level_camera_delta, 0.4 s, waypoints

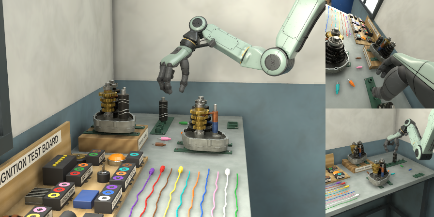R 46 289 1736, -2 100 -2, -83 -3 -56, 42, tips 20 25 149, 31 87 150, 8 87 150, -13 49 80. Base. Camera 457, 0 21 98, 100 0 0

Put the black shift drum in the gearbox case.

R455530608502461498499t500499500i500500500m500500499r500500500 B500500500
